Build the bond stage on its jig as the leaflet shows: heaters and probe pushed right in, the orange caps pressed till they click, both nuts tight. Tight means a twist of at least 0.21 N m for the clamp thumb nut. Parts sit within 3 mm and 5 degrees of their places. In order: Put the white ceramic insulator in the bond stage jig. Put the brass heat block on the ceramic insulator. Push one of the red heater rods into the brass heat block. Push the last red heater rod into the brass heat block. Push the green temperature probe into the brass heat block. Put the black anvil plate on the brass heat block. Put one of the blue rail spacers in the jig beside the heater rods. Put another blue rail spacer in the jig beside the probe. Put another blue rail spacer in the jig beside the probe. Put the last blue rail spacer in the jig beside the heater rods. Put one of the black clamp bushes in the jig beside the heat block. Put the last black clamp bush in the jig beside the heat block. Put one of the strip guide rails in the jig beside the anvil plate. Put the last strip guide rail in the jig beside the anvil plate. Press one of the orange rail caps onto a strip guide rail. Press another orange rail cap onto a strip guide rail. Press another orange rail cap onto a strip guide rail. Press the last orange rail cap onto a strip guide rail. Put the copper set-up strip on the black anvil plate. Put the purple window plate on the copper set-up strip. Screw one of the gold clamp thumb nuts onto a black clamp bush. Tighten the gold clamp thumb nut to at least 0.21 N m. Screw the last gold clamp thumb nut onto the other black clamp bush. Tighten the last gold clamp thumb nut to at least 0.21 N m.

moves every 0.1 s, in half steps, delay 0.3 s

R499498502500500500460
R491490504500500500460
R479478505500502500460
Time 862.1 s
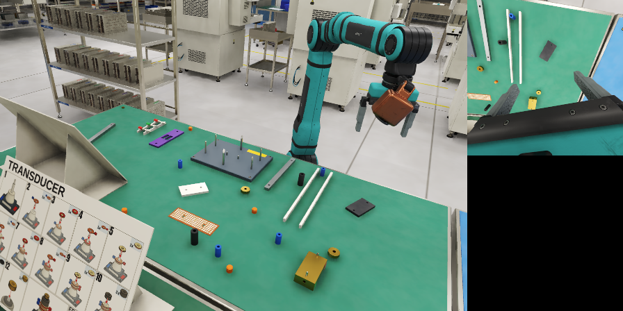C530 R608595455500600500599500484110

R445466511500506500480
R403462515500512500500
R362464521500518500500
R334472525500524500500
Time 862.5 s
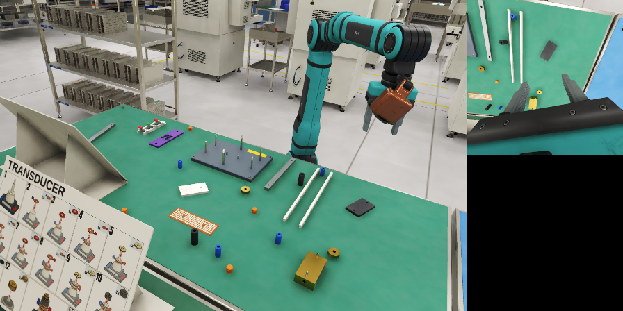C530 R606593456500600501598500483063

R320482529500528500500
R313490530499530502500
R310494531499534502500
R309496530501536503500
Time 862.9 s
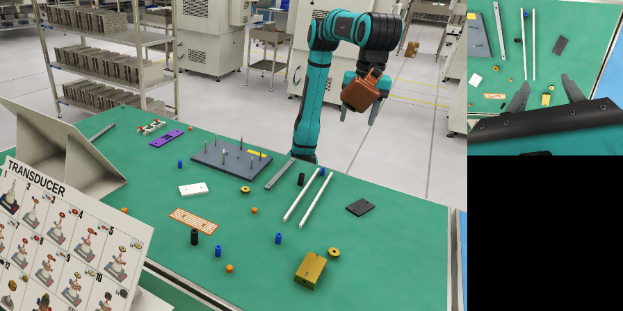C530 R584589458501600500596499472063

R307498529501538503500
R308500527501540503500
R309500530501540503500
R309498530501542503500
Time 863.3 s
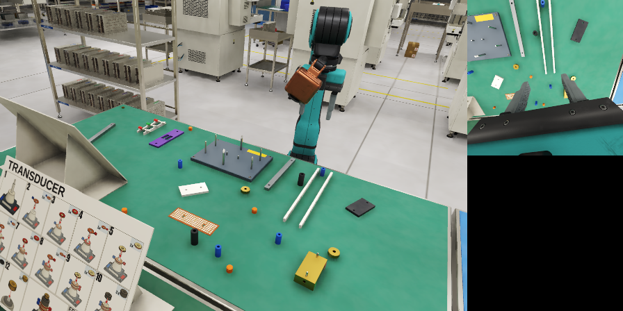C530 R555588462501600500590499456063

R309504530501542503500
R310510528501542503500
R314530528501542503500
R321554527501542503500
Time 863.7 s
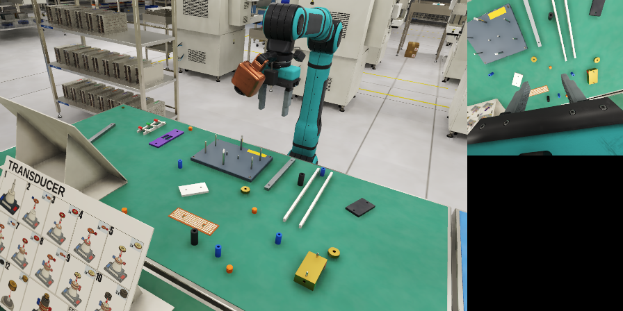C530 R527588466501600500578499437063

R337584526501540503500
R357612523501540503500
R381638519501538503500
R405658515499536502500
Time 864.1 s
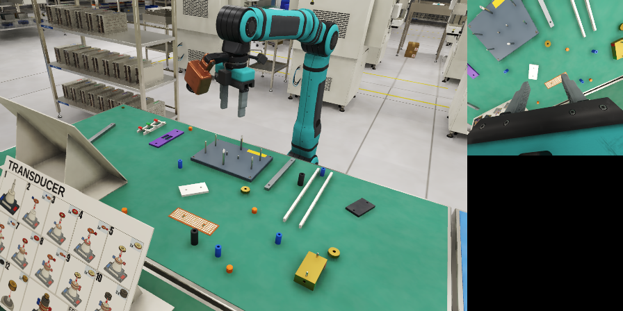C530 R500595470501600500563499422063

R428672511499534502500
R446680509499530502500
R463680506501526503500
R478676505501522503500
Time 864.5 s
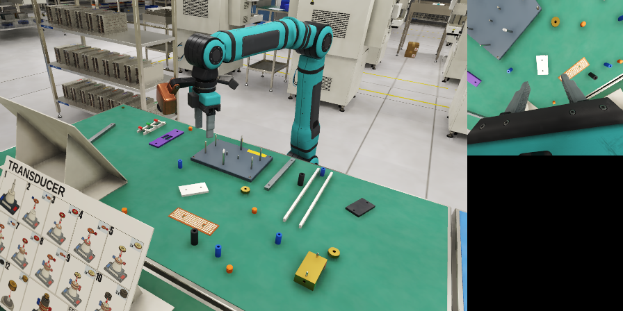C530 R483617473501600500547499412063

R487648505499516502500
R496612503499510502500
R499572502
R502540501
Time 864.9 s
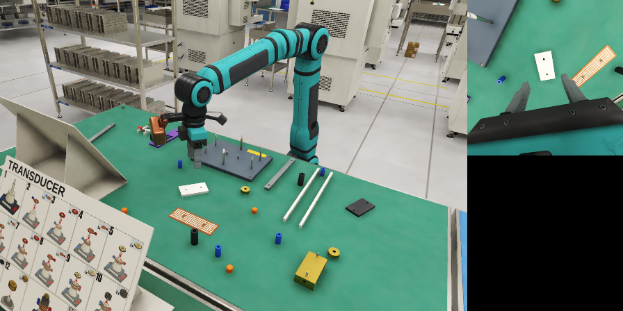C530 R478643473501600500535500406063

R502520501
hold
hold
hold
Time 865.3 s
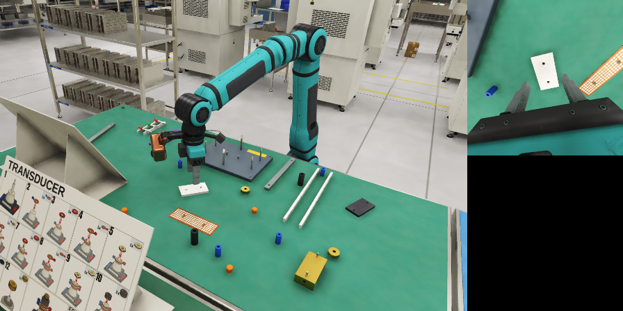C530 R478653473500600500533500406063

hold
hold
hold
R503494504
R504494504
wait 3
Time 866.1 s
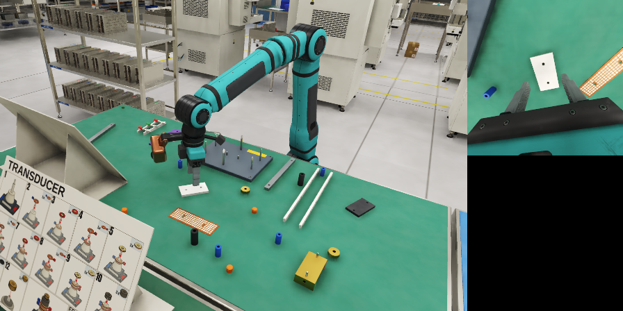C530 R478653473500600500533500406063

R502500501
R504512500
R505528498500498500500
R505544498
R504550497
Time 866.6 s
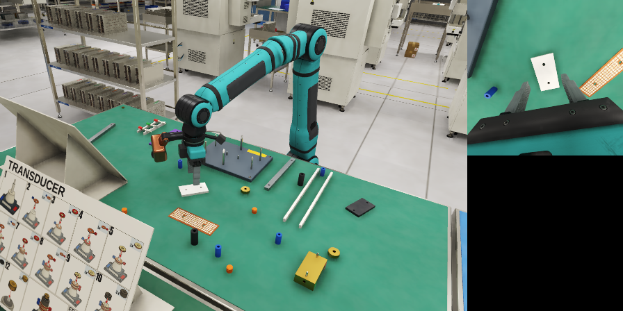C530 R478653474500600500533500406063

R503546499
R502536501
R502524501
hold
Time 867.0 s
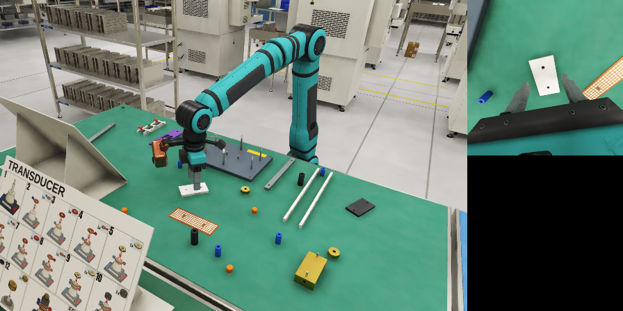C530 R478660473500600500534500406063

hold
hold
hold
R502496501500500500460
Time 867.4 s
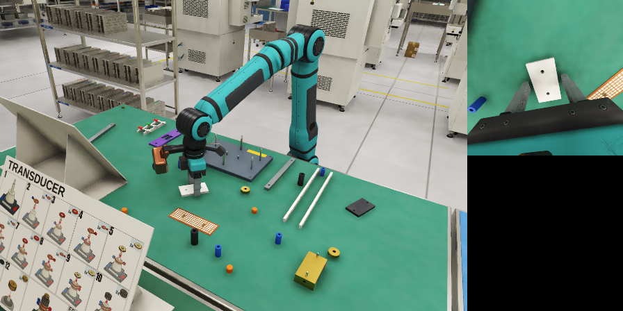C530 R478664473500600500534500406063

R502496501500500500460
R504496502500500500460
R504496502500500500490
R504494502500500500490
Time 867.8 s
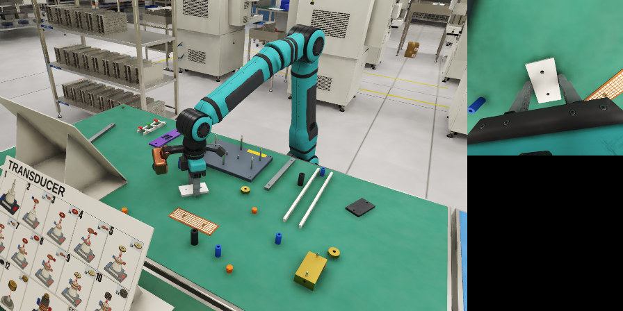C530 R478664473500600500534500406050

R501480503500502500490
R501458503500508500500
R504418509499528502500
R510386516499552502500
R520372532500572500500
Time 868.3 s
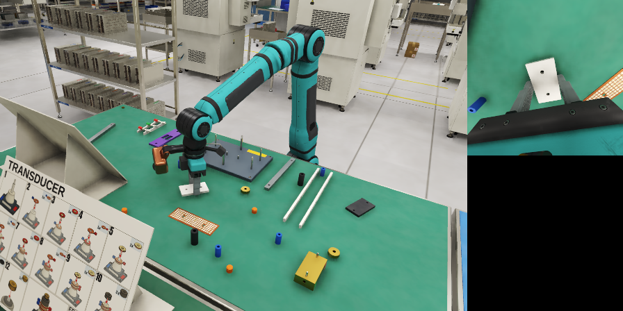C530 R478662473500600500533500406049

R531380551500584500500
R546414574500590500500
R561444597500592500500
R575470622500582500500
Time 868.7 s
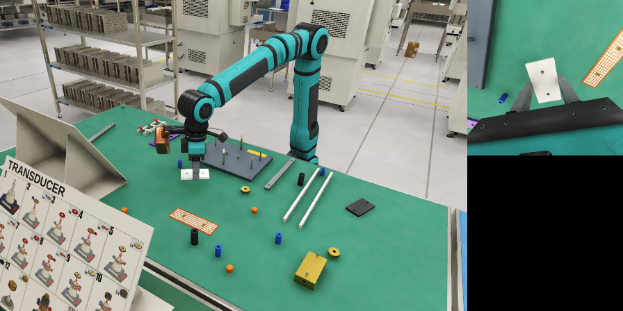C530 R480645477500600500502500400049

R586486641500566500500
R592492653501544498500
R595498654
R590508647
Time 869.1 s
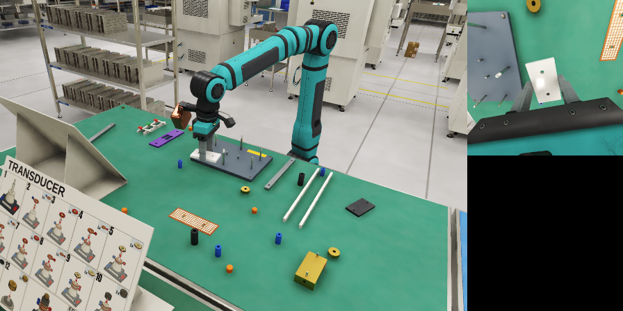C530 R490639493500600499459499409049

R583524635
R566552609
R549576580502498501500
R530580548
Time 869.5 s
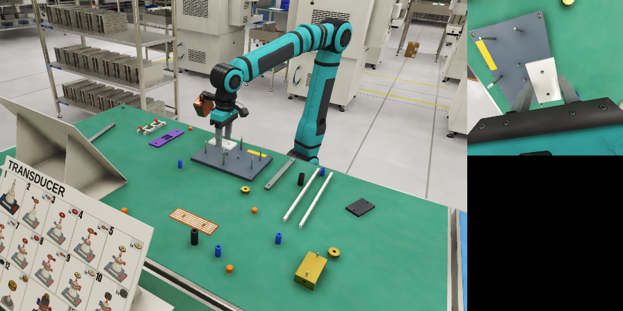C530 R503640515500600499449499414049

R516568526
R507544513
R504526506
hold
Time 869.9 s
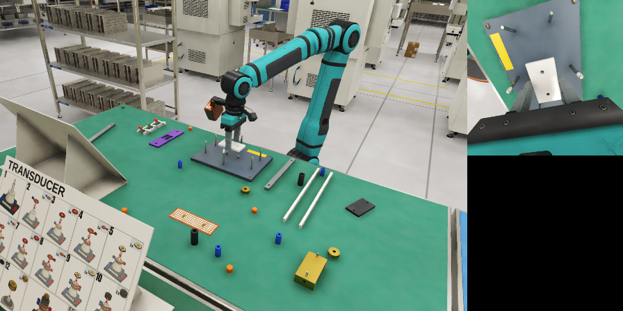C530 R510651525500600500450500413049

hold
hold
hold
hold
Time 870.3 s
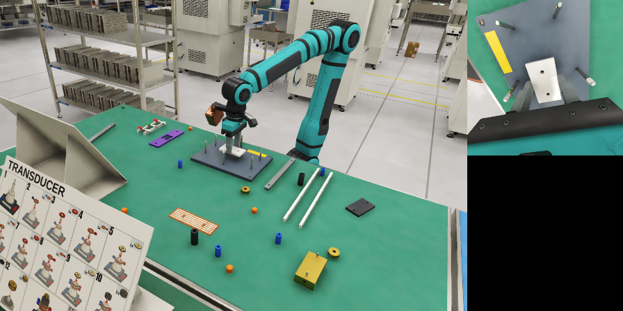C530 R510654525500600500450500413049

hold
hold
R503498499
R502498496
R503498495501500503500
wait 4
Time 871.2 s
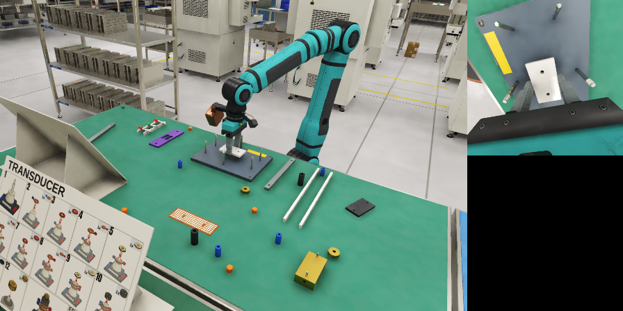C530 R510654524500600500450500413049

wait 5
R502500501
R502502501
R500506500
R500508500
R501512503
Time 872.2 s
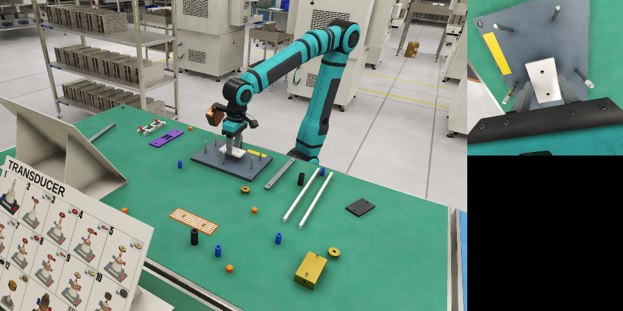C530 R510655524499600500450500413049

R501512503
R501514503
R502514501
R501516503
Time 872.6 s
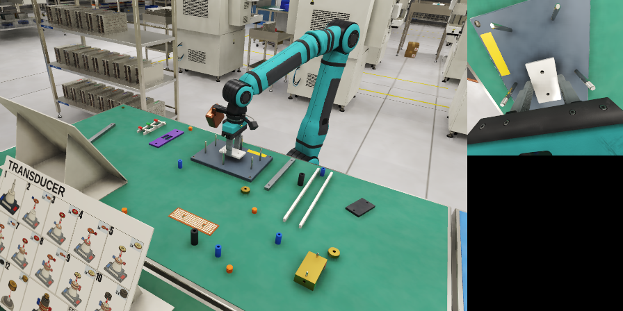C530 R510656524499600500450500413049

R501516503
R501514503
hold
hold
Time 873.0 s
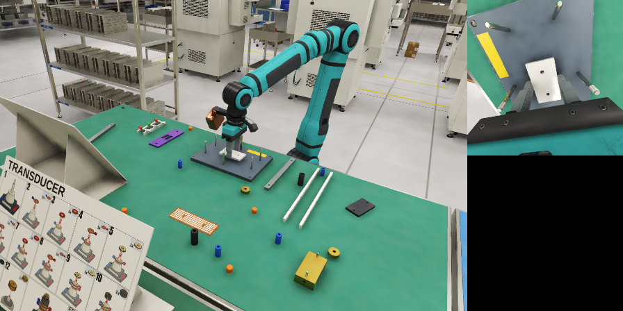C530 R510659524499600500450500413049

R499502502
hold
hold
R502498501500500500500
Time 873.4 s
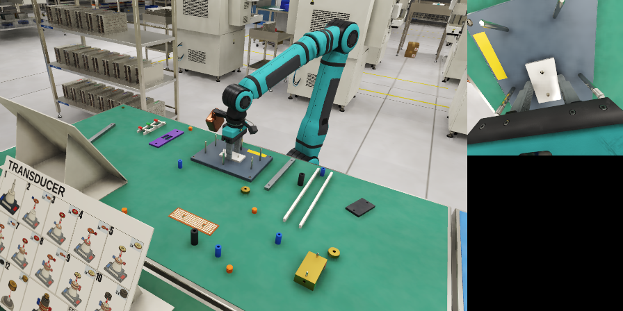C530 R510660524500600500450500413049

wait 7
R501498503500500500515
R501498503500500500508
hold
hold
R502496501
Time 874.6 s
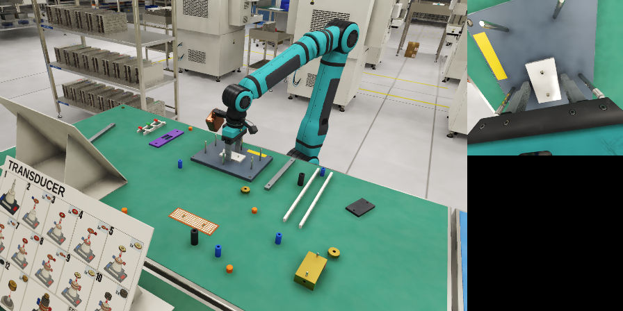C530 R510660524500600500450500413063

R500482500
R501466498
R505442485499496502500
R512426466499488502500
R529424427500478500500
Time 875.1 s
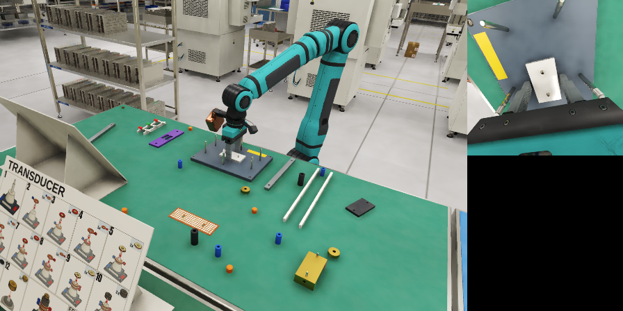C530 R510659524500600500450500413057

R541430391500468500500
R554448359500458500500
R560464344500452500500
R564478335498444499500
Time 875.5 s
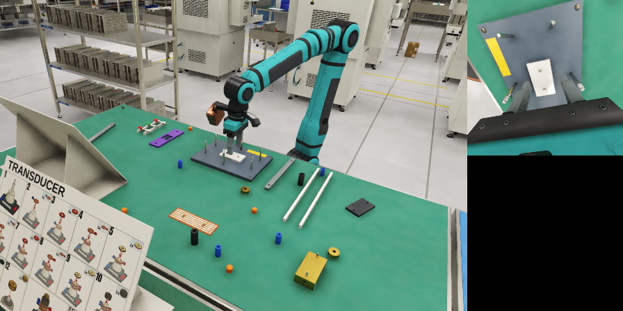C530 R512649518499600500456500410057

R566486332498440499500
R567492330499436497500
R567496330499434497500
R567498330499432497500
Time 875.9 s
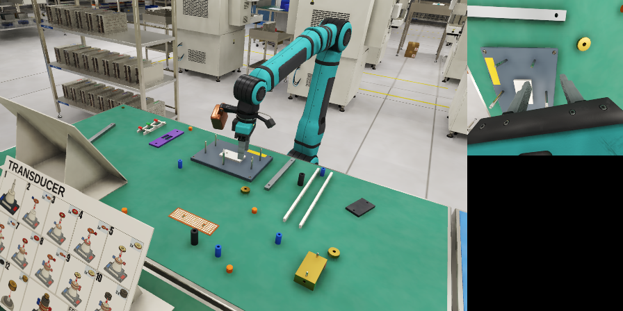C530 R520643495498600501479500402057

R566500332498430499500
R566500332498430499500
R567500330498430499500
R565500329499430497500
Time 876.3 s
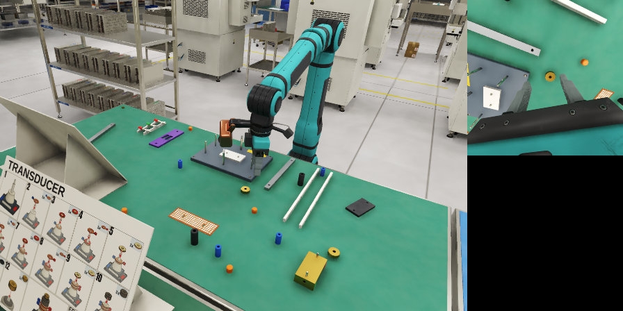C530 R530643469499600501514501401057

R565500329499432497500
R565500329499436497500
R567500330498440499500
R567502330498444499500
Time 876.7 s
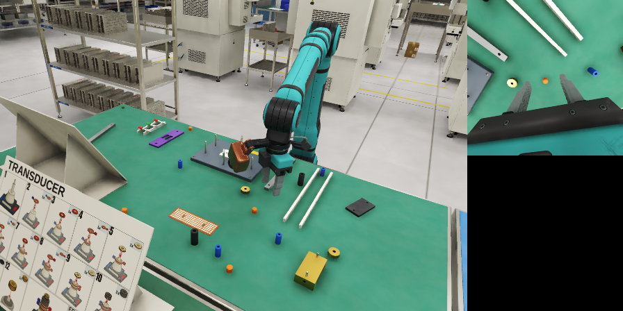C530 R539643444499600501548501412057

R565506333498450499500
R560512342498458499500
R553516357498466499500
R542518389
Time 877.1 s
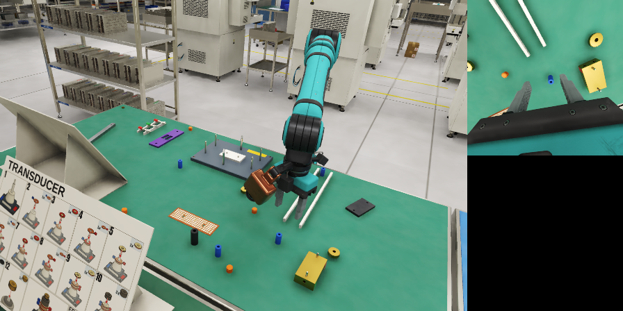C530 R549643418499600500573501432057

R529518423
R517516457
R508510479
hold
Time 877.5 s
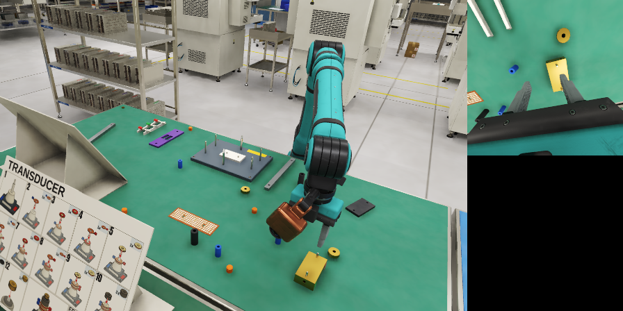C530 R557645398499600500584501445057

R501502498
hold
hold
hold
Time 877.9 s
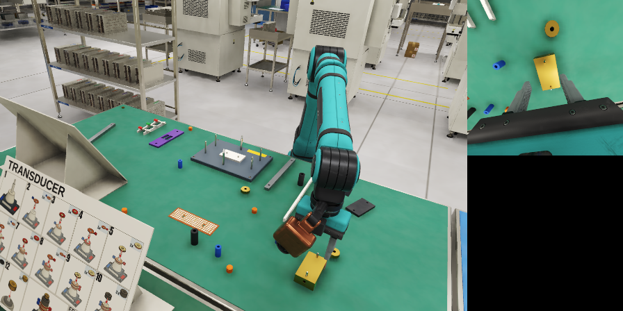C530 R558647394500600500584500446057

R503510495500500500506
R504524491
R507536490
R505542494
R504540497
